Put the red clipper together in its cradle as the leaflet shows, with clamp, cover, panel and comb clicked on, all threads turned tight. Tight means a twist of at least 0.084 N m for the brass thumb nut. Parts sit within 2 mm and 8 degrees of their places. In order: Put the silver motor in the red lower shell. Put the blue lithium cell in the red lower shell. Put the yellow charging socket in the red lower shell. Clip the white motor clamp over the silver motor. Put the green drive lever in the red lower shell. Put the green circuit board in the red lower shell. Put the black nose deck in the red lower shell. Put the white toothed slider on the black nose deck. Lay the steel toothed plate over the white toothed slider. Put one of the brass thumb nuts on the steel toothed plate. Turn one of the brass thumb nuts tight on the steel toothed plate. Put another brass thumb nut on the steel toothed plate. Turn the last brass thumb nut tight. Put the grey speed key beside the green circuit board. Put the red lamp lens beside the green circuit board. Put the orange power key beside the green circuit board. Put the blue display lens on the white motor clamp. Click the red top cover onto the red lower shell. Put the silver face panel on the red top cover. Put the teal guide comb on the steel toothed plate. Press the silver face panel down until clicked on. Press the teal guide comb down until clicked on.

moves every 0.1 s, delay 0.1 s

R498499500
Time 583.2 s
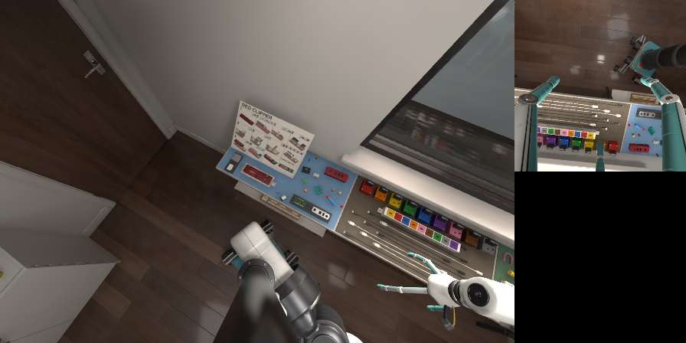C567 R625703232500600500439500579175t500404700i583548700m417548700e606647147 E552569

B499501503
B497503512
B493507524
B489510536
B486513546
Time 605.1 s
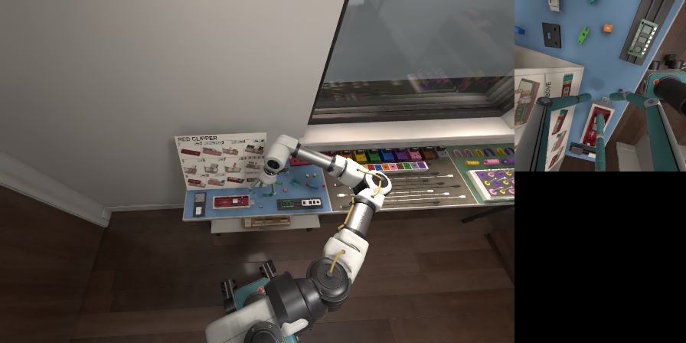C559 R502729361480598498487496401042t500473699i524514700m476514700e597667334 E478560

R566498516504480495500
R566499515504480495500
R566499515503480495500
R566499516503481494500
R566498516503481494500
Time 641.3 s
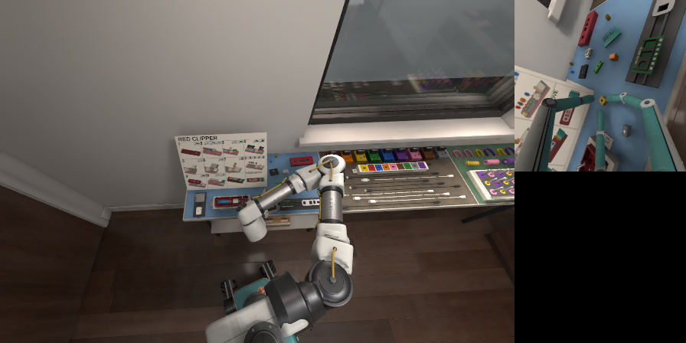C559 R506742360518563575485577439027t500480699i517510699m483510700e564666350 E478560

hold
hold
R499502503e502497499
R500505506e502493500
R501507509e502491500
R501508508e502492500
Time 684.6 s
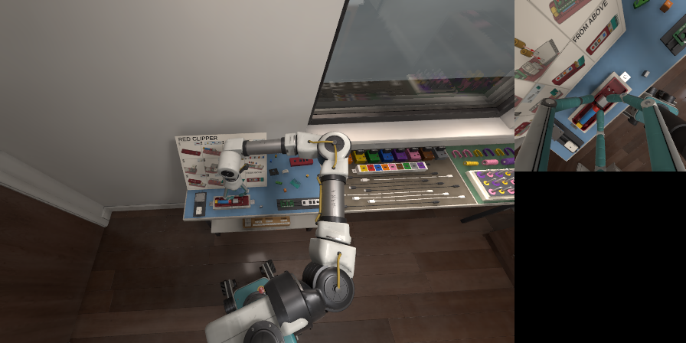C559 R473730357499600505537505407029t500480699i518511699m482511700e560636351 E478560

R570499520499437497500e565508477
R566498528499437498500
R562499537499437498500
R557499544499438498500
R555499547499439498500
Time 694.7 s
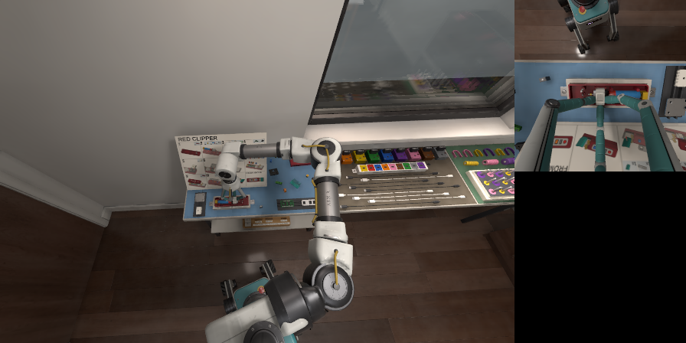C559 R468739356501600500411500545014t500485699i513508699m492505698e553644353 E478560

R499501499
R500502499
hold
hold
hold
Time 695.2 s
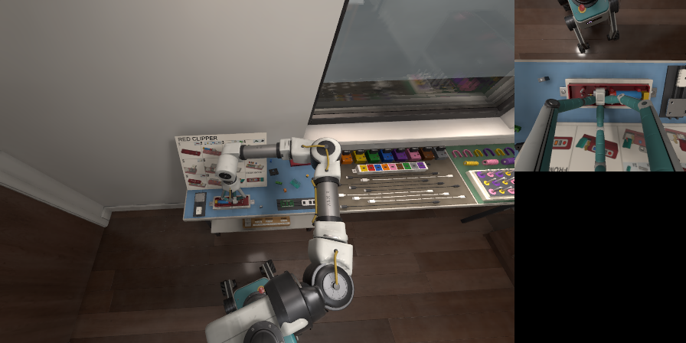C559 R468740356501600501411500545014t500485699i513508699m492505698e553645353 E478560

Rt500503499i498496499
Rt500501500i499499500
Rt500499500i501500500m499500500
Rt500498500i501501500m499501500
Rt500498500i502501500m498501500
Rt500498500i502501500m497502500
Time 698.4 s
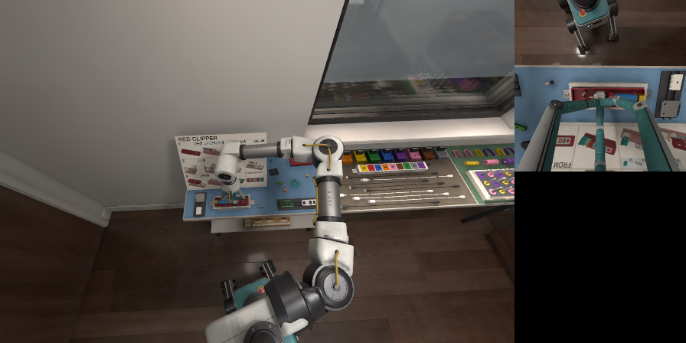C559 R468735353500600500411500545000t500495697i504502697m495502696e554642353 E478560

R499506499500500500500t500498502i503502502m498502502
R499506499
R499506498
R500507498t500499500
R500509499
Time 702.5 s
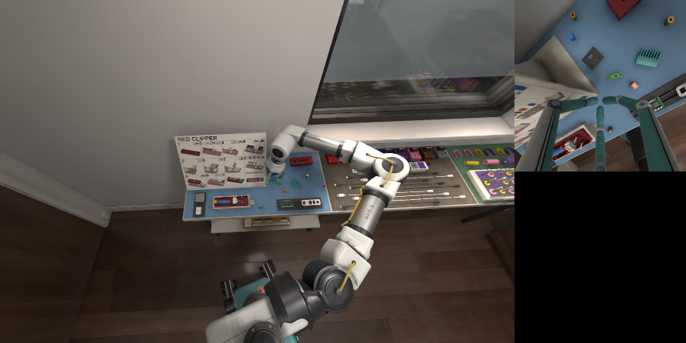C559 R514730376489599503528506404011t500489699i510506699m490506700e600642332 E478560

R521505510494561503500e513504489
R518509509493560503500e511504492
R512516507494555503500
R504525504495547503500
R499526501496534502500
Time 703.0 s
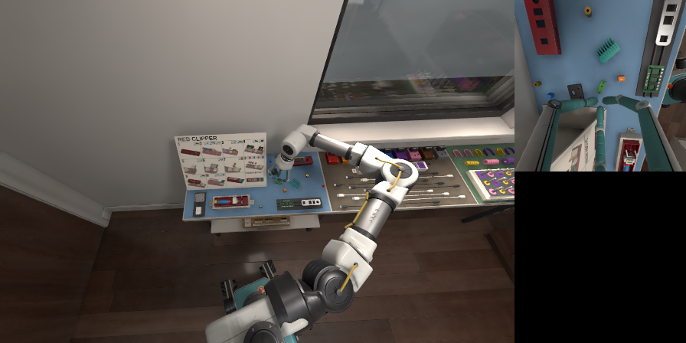C559 R522733381487599504451497413011t500489699i510506699m490506700e603643330 E478560

R498517500
hold
R499500499500502500500
hold
hold
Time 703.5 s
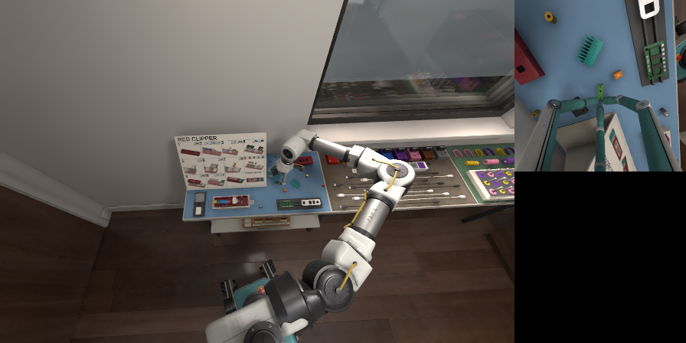C559 R521740382487599504427493432011t500489699i510506699m490506700e602645331 E478560

R499505498500499500500
R498511498
R498514499
R497512499
R498507499501499500500
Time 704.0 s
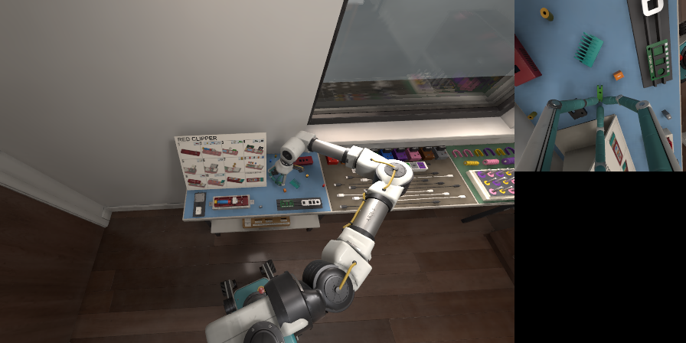C559 R521744381487599504428493431011t500489699i510506699m490506700e601646331 E478560

hold
hold
R500499499500500500500
hold
hold
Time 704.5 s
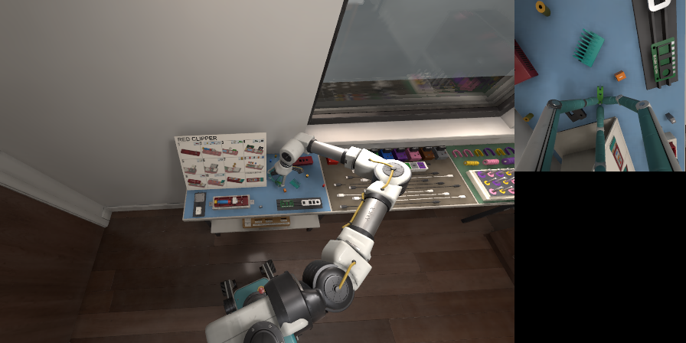C559 R521746382486599504428493431011t500489699i510506699m490506700e601646332 E478560

Rt500504501i497498501m505497500
hold
Rt500504500i496497500m505497500
Rt500506500i494497500m505497500
Rt500503499i496498499m503498499
Rt500507497i491494496m508495496
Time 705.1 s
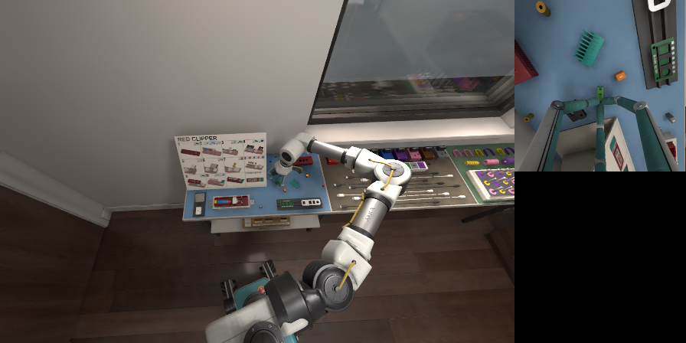C559 R521746382486599504428493431003t500492701i508505701m494504701e601646332 E478560

Rt500508496i490493495m509494495
Ri490493495
R499498498
R500496498
R500493498
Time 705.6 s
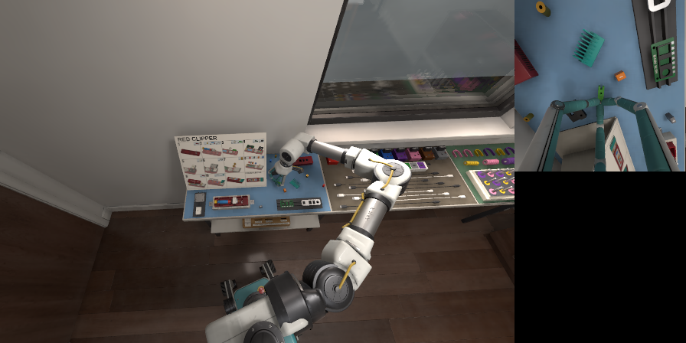C559 R521745381487599504428493431001t500493700i506506700m496502699e601646332 E478560

R501490498
R501488498
R501487499
R500489499
hold
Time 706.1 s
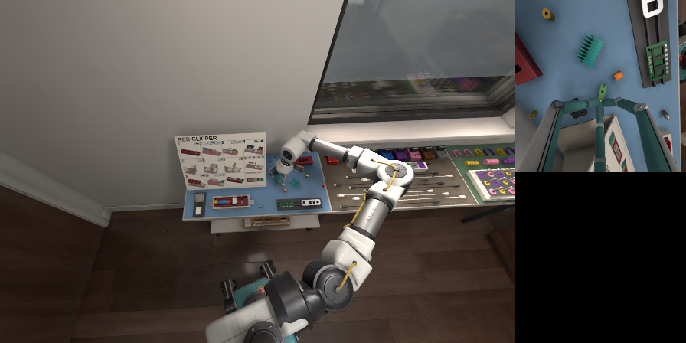C559 R521741381486599504428493431000t500493699i505507700m499500698e603645330 E478560

Rt500507498i494492497m503498499
Rt500506498i495493497m502499499
hold
hold
R502500505497516496500
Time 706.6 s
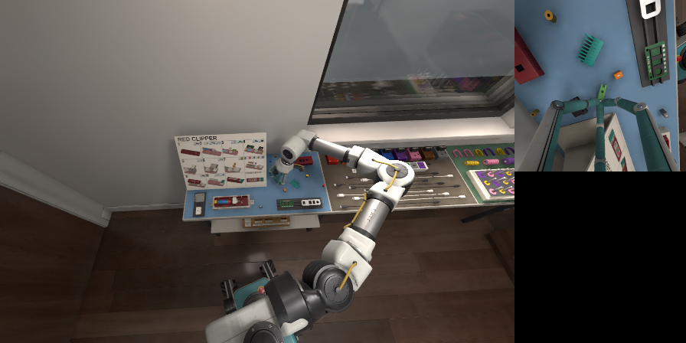C559 R521741381486599504428493431000t500492700i505507700m498501698e603645330 E478560

R505502511495532491500e479493516
R505505513494538490500e476493518
R504506510496533490500e477493516
R503508505498521494500
R501508502t500506498
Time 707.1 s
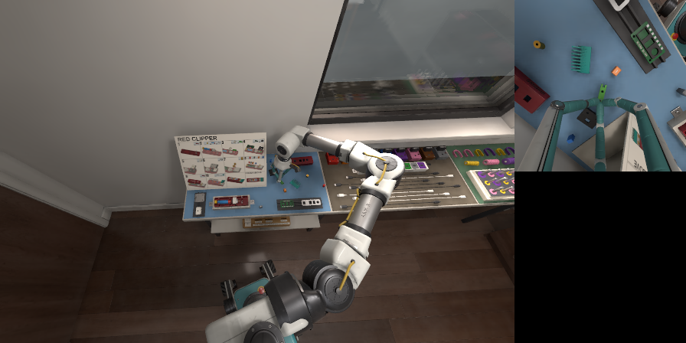C559 R524743385499600500406499465000t500492700i505507700m498501698e596643335 E478560

R501507499t500503499i498495498m500501500
Rt500498499i503498499m495503501
R500500499500500500500t500495500i506500500m491505502
Rt500494500
Ri504502501m495503501
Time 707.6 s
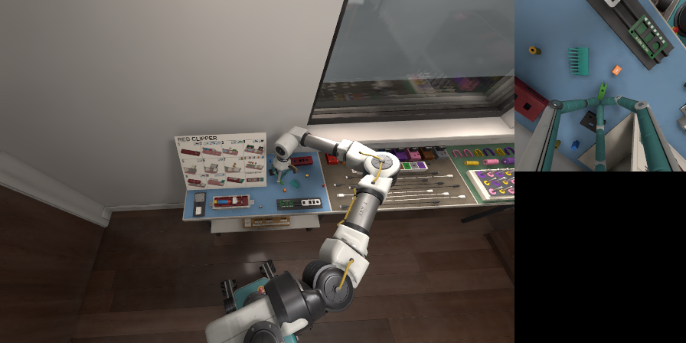C559 R525746386500600500405500470010t500488699i510506699m490505699e594643337 E478560

hold
Ri501500500
Ri499499500m501499500
R499497498t500501500i500499500m501500500
R499495498
R499491499
R499488499
R500486499
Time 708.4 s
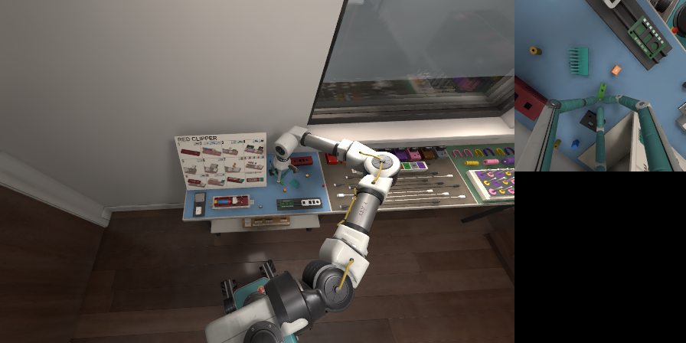C559 R525744386500600500405500470012t500487699i511506700m490506700e594643337 E478560

R500486498
R500489498
hold
R499497499
hold
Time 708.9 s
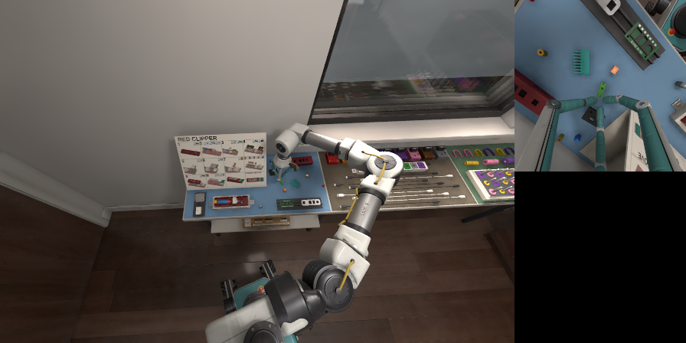C559 R525740386500600500405500470012t500487699i511506700m490506700e595642336 E478560

hold
R502505497500514500500
R504512495500525500500
R504515494500524500500
R502513495
hold
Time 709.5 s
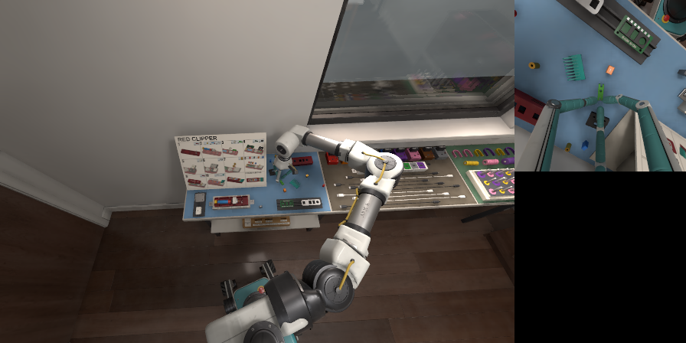C559 R526744385500600500400500492012t500487699i511506700m490506700e595643336 E478560

R500503498
hold
hold
hold
Rt500502500i497499500m503498500
Rt500505500i495498500m505497500
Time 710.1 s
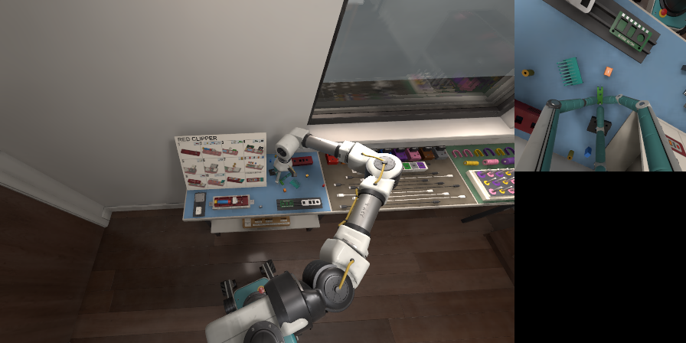C559 R526746384500600500400500494012t500488699i511506700m490506700e595644336 E478560

hold
Rt500505500i495497500m505497500
Rt500501500i499499500m501499500
Rt500504498i494496497m506496497
Rt500506497i492495496m507495496
R499497499t500506498m508495497
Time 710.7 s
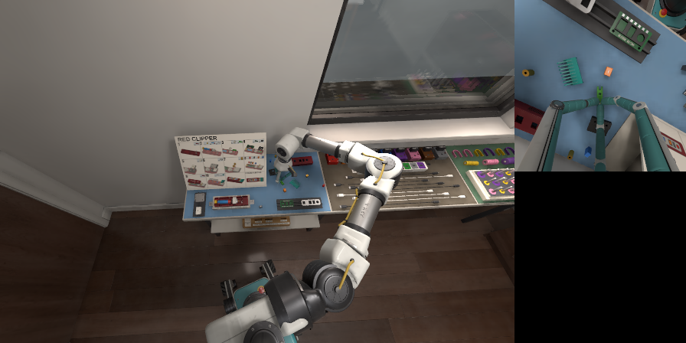C559 R526746384500600500400500494001t500492699i506503699m495503699e595644336 E478560

R499494499i495497499m505496498
R499491499t500504499i496497499
R499489499
R500488499
R500488499t500505499
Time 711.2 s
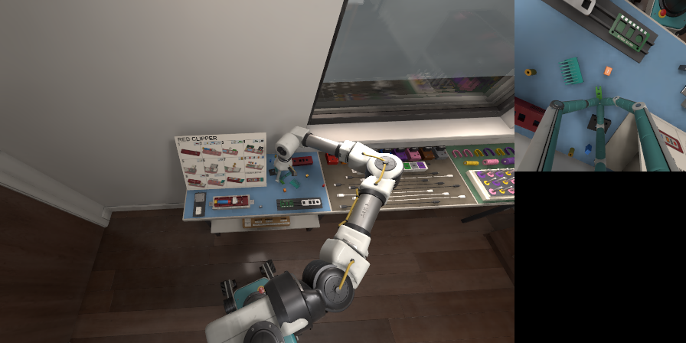C559 R526744385500600500400500494000t500492699i505503700m495503699e596643336 E478560

R500491498
hold
R499497499
hold
hold
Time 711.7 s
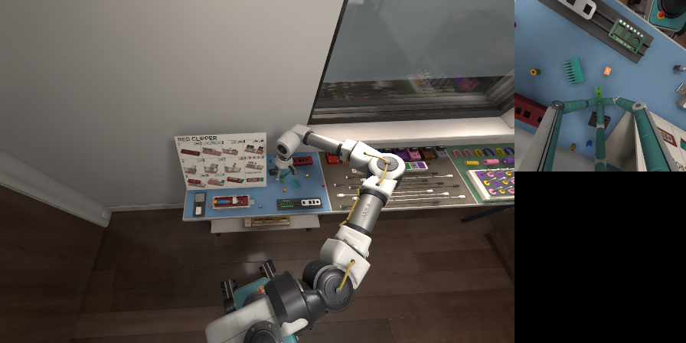C559 R526741384500600500400500494000t500492700i505503700m495503699e596642335 E478560

hold
R500486498500485500500e502494499
R500474497500469500500t500505498m504495498
R499470492500453500500
R499476486500445499500
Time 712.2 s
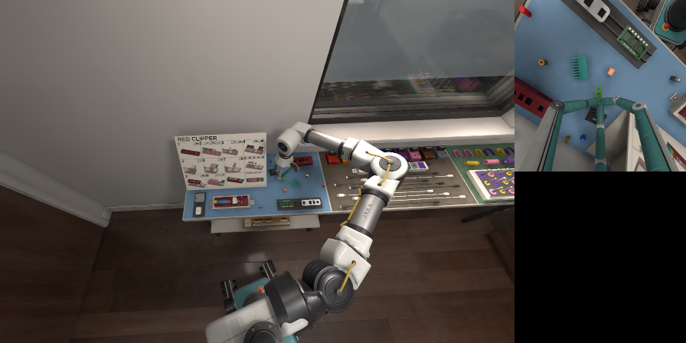C559 R526734384500600500406500466000t500492699i505503700m495503700e597640334 E478560

R496484480500441499500
R492489478500440500500e504498496
R487493476500439500500i495496498m505495498
R483496477500439500500t500506497m506495497
R478499478500439500500t500506498
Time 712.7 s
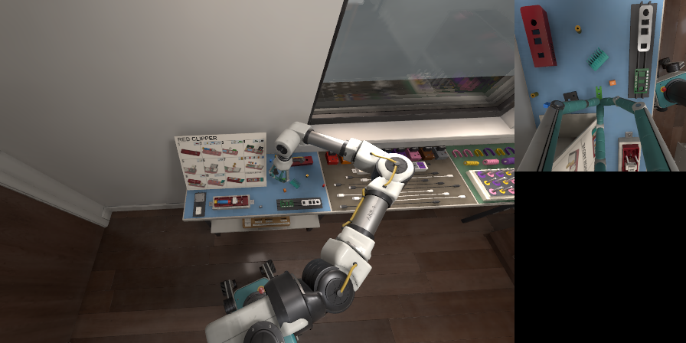C559 R522730375500600500468500405000t500492699i505503700m495503700e598639333 E478560

R474499480500439500500e488498508
R471499482500439500500
R469498483500440500500
R468499483500440500500
R468499484500439500500e481498512
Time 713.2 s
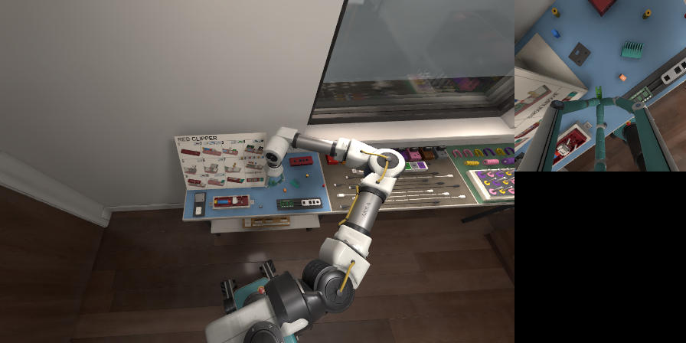C559 R510730368500600500554500416000t500492699i505503700m495503699e591638338 E478560

R469499483500439500500e479498512
R468498483500439500500e478498512
R468498483500439500500e477501512
R469499484499439501500e478500511
R469499484499439500500e476500511
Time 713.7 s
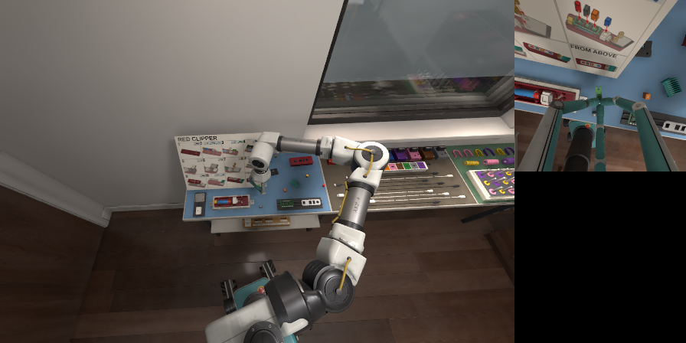C559 R498730362501600500598499483000t500492699i505503700m495503699e583637342 E478560

R469499484500439501500
R469500484500439501500
R471502485500441500500
R475505487500448500500
R480509489500457500500e481506507
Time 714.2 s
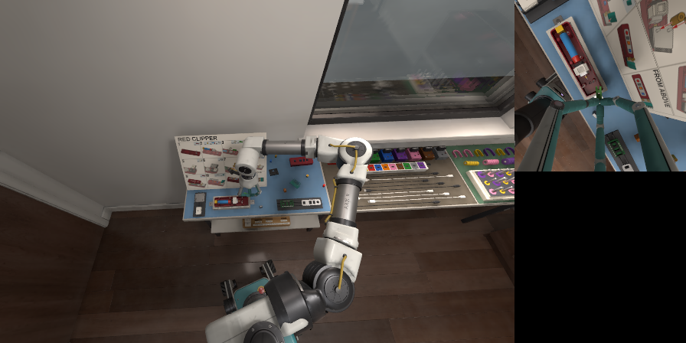C559 R486731356500600500575500566000t500492699i505503700m495503699e572638347 E478560

R488515493500472501500i497497498m505495498e490507504
R495519496t500505498m504496498
R499514498
R500508498i497497499
R499502499500500499500
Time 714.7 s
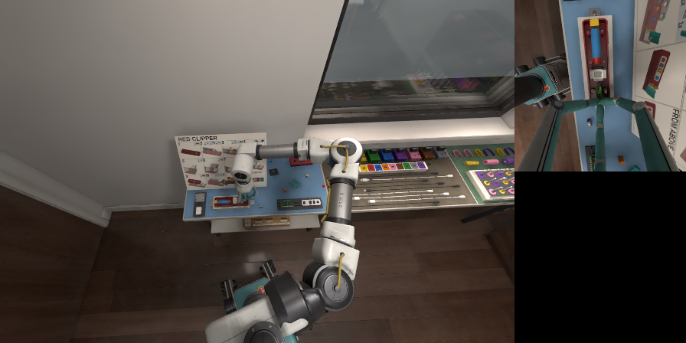C559 R482737354500600500550500586000t500492699i505503699m495503700e567640349 E478560

hold
hold
hold
R499499499500502500500
R498499499500504500500
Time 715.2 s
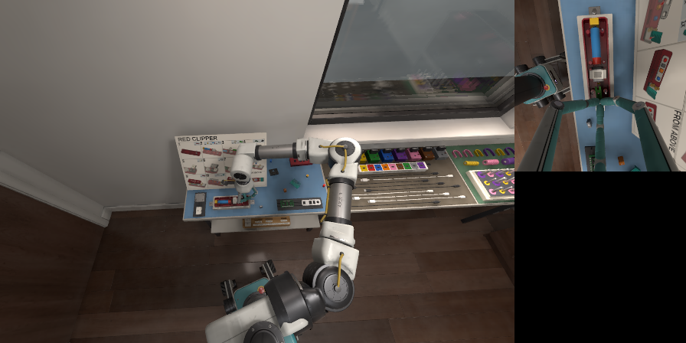C559 R482738354501600500551500586000t500493699i506503700m495503700e567641350 E478560

R498500499
R499501499
R500502499501501500500
R500502499
R500502498
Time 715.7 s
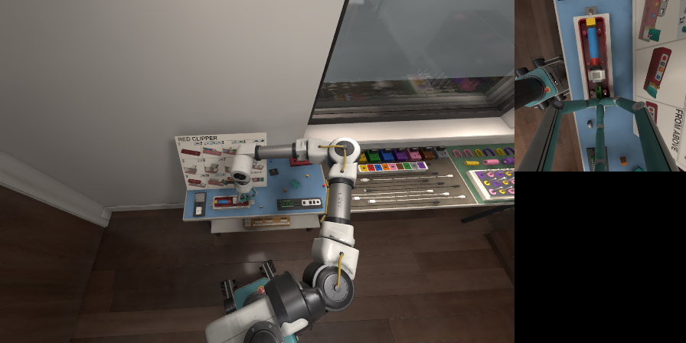C559 R482739354501600500554499584000t500493699i506503700m495503700e566641350 E478560

R500502498
hold
hold
R499499499
hold
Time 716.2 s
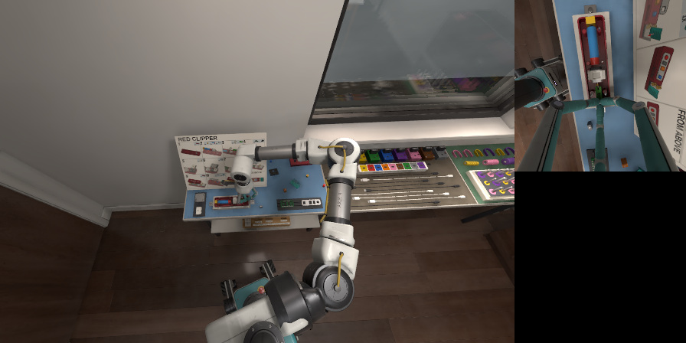C559 R482739354501600500554499584000t500492699i506503700m495503700e566641350 E478560

hold
R500501499
R500503499t500504499i497498499m504497499
R500503499t500501500i499499500m501499500
Rt500499500i501500500m499500500
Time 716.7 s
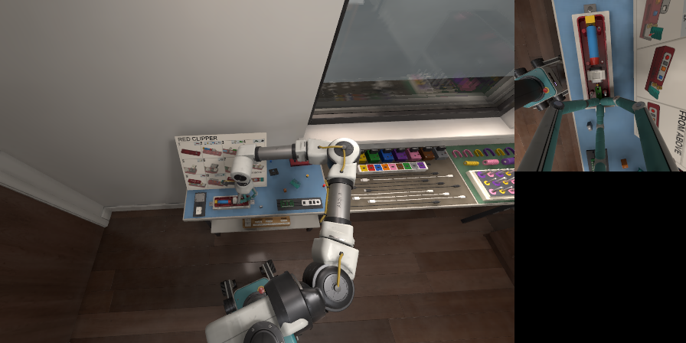C559 R482740354501600500554499584001t500492699i506503700m495503700e566642350 E478560

Rt500499500i501501500m499500500
Rt500498500i502501500m498501500
Rt500498500i502502500m497501500
Rt500495500i505503500m493504500
Rt500496500m492504500
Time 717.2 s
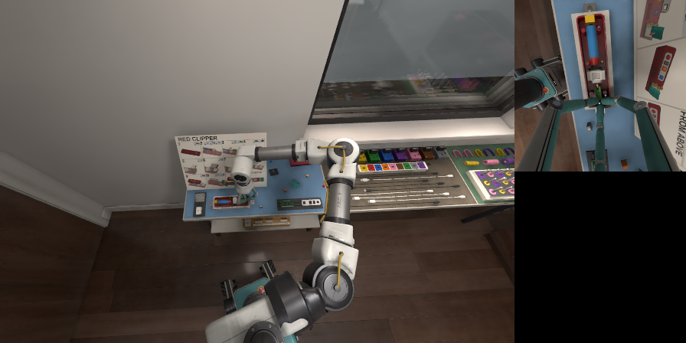C559 R482740354501600500554499584007t500488699i509505700m493504699e566642350 E478560

Rt500498500m492504500
Rm493504501
Rt500498500i502501499
R499498499m500501500
R499496499m501500500
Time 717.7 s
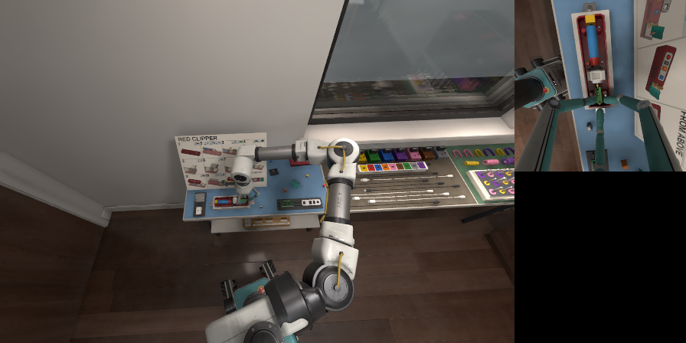C559 R482741354501600500554499584019t500485699i513508699m485508699e566642350 E478560

R499493499
R499489498m501499500
R499485498
R499483499
R500487499
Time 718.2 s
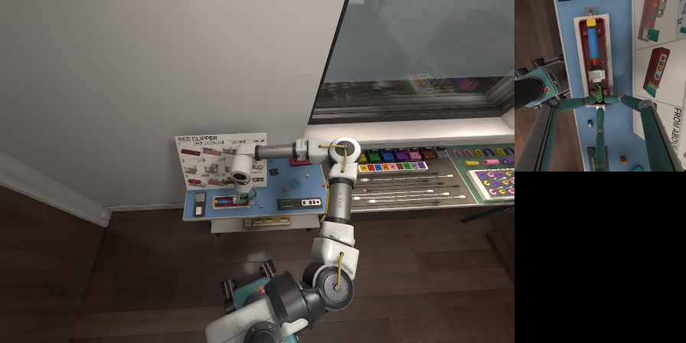C559 R482737354501600500554499584019t500485699i514508699m486508699e566641350 E478560

hold
hold
hold
R508490498500506500500t500496500i503502500m497502500
R520483498500514500500t500491500i508504500m492505500
R539484498500527500500t500486500i512507500m488507500
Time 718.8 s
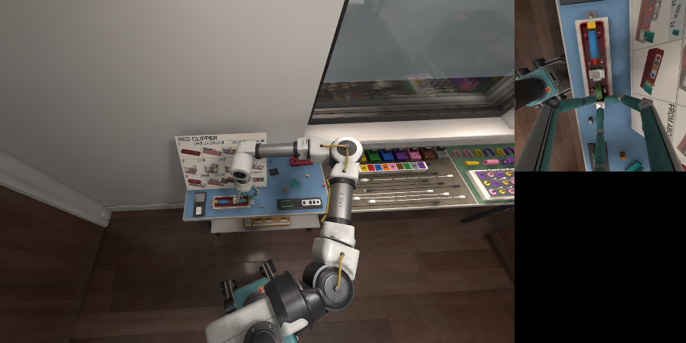C559 R484733354501600500557499582022t500482699i515509699m485509699e570639348 E478560

R554490497500539500500t500484500i514508500m486508500e557499477
R565497497500546500500e565503470
R568498496500549500500e567507464
R568499496500550500500e566512459
R567500496500551500500e563515456
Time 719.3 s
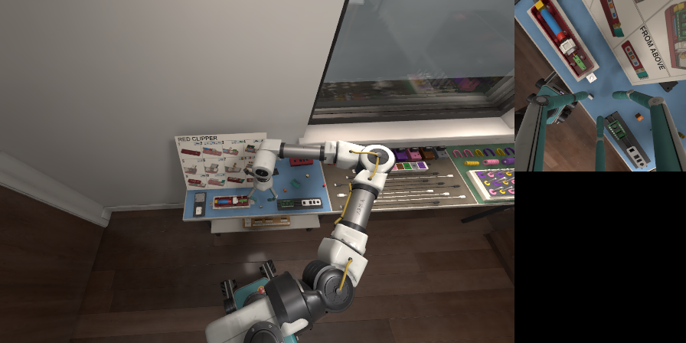C559 R505730353500600500590500543057t500465699i530517699m470517699e590639339 E478560

R563503496500551500500e555517456
R557509496499549499500e547518458
R540523497499542499500e530517471
R523533498500533499500e515514485
R509528499500520499500
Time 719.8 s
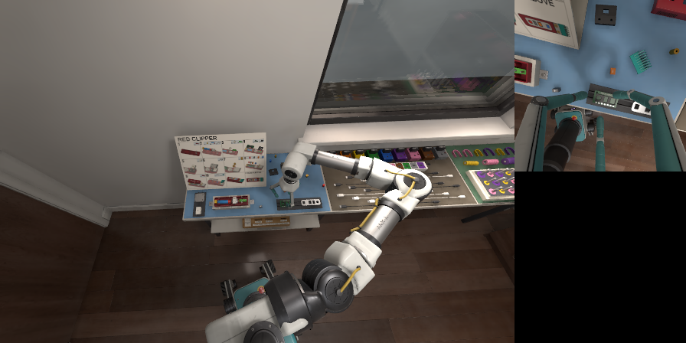C559 R531735352499600500594501466058t500465699i530517699m470517699e612647321 E478560

R502515499
hold
hold
hold
hold
hold
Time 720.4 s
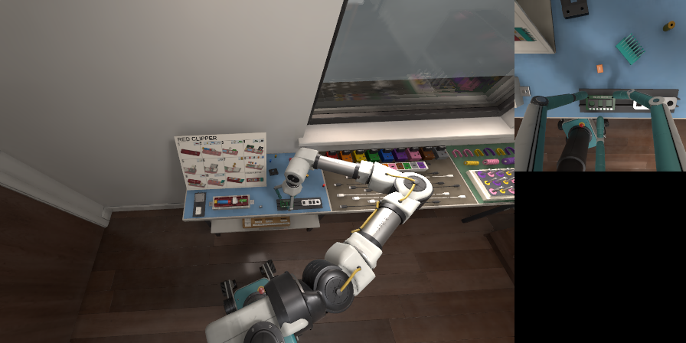C559 R532741352500600500589500455058t500465699i530517699m470517699e613647321 E478560

R499505499500501500500
R500511499
R500514499
R500513498
hold
R500503498
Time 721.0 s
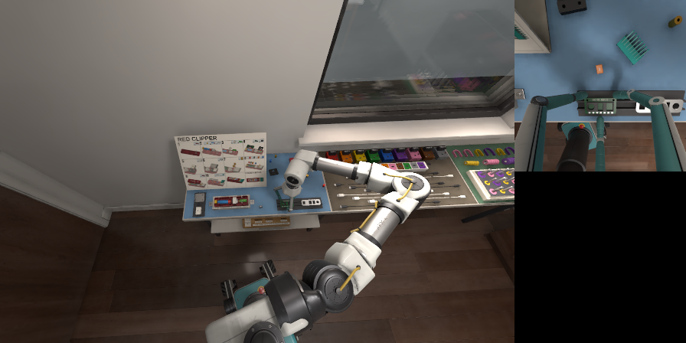C559 R533746352500600499589500454058t500465699i530517699m470517699e612649321 E478560

hold
hold
R499499499
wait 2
Rt500503500i498499500m502499500
Rt500505500i496498500m504498500
hold
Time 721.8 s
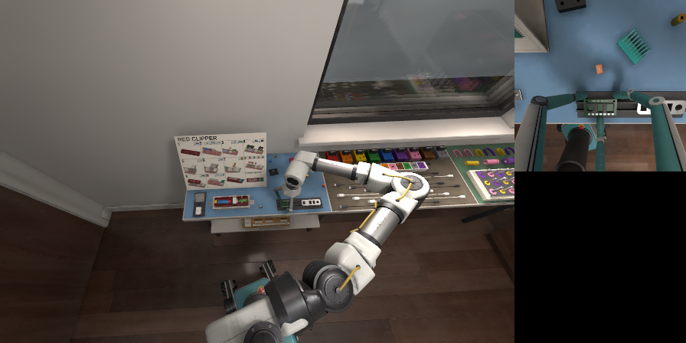C559 R533746352500600500589500454057t500465699i530517699m470517699e612649321 E478560

Rt500501500i499500500m501499500
Rt500505499i494496499m506496499
Rt500506499i493496499m508495499
Rm507496498
R499497499t500505499i494498499m508495498
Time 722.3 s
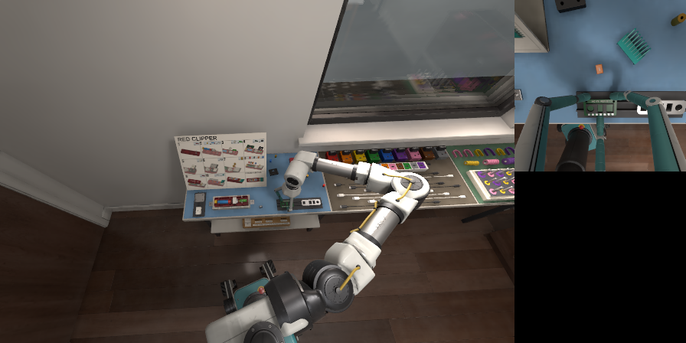C559 R533746352500600500589500454045t500472699i525513699m474515700e612649321 E478560

R499495499t500503499i496500499m507496498
R499491499t500502500i497502500m505497499
R500489499t500501500i498502500m504497499
R500487499t500500501i499502500m503498499
R500488499
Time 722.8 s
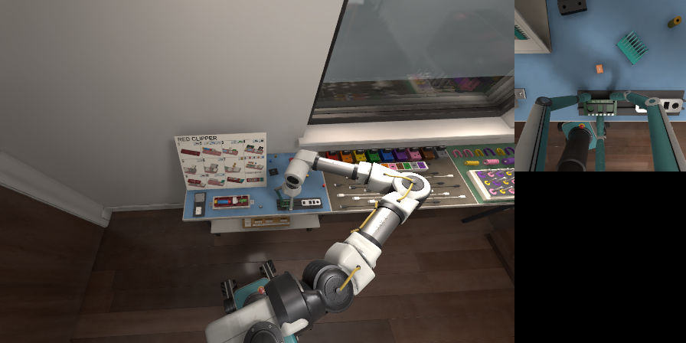C559 R533744352500600499589500454045t500472699i524514699m473515699e612648321 E478560

R499491499t500499500i499501500
Ri500501500m503498500
hold
Rt500502500i498499500m504498500
Rt500505499i494497499m507496498
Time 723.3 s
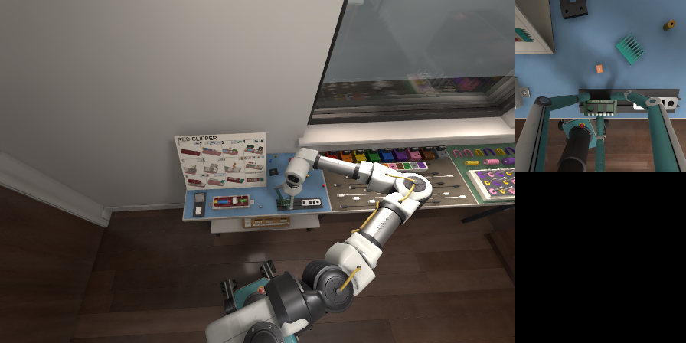C559 R533741352500600500589500454047t500471699i526515699m473515700e613648320 E478560

Rm508496498
R499490498i495499499m507496498
R497474498t500502500i497501500m505497499
R490465499t500501500i498502500m504497499
R477468500
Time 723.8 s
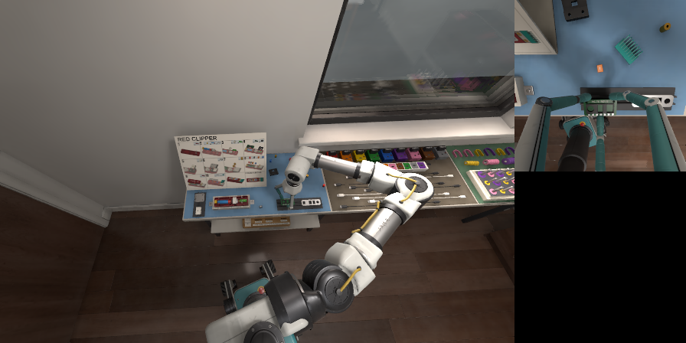C559 R532735352500600500589500454045t500473699i524513699m473515700e613647320 E478560

R464479500t500501500m503497499e476485524
R453489501t500499500i499501499e465484532
R447496500m503498499e459484535
R445499499i500501500e454487535
R444499500t500501500i500500501e453489532
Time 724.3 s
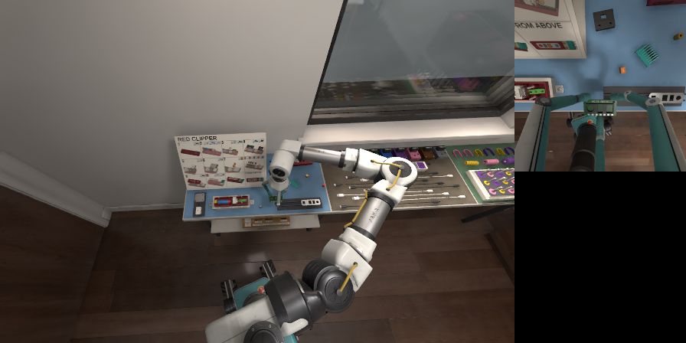C559 R515730353500600500589500454046t500471699i525514699m473515699e601641331 E478560

R444498500t500504499i496497499m507497498
R444498500500500501500t500505499i494497499m508496499
R444499500t500504499i495499499m507496499
R444499500t500502500i497501500m505496500
R444499500t500501500i498502500m504497499e450497518
